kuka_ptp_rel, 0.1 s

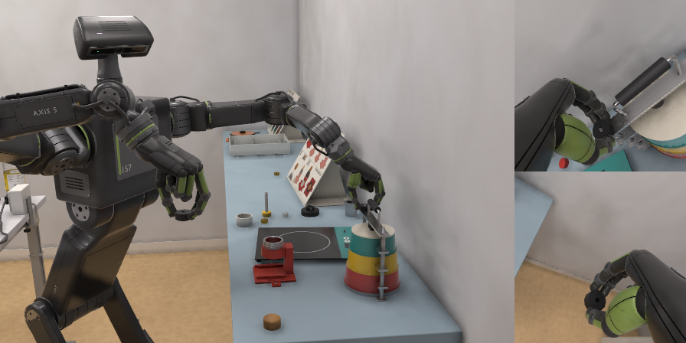R joints 137 67 -121 106 99 -62 17, 489 -300 350, 1 -1 -100, 94 35 1, 21, tips 15 28 124, 24 63 126, 6 64 125, -11 43 56, -22 42 51. L joints 93 50 -97 91 -125 75 -104, 594 319 191, 0 2 -100, -87 -49 -1, 21, tips 16 -28 124, 23 -62 125, 6 -66 126, -10 -43 56, -22 -42 51. Torso joints 464. Base. Camera 1086 -1016 664, -51 82 -26, 85 52 -3

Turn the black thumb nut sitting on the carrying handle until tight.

R: GRIP(5.8)
L: PTP_REL {A1 -0.02, A2 0.61, A3 0.05, A4 0.37, A5 0.28, A6 -1.31, A7 -1.99}
L: GRIP(5.4)
L: SET_thumb({thumb_x 0.1, thumb_y 2.5, thumb_z 1.0})
L: SET_index({index_x 0.1, index_y -1.2, index_z -0.1})
L: SET_middle({middle_x 0.1, middle_y -1.3, middle_z 0.5})
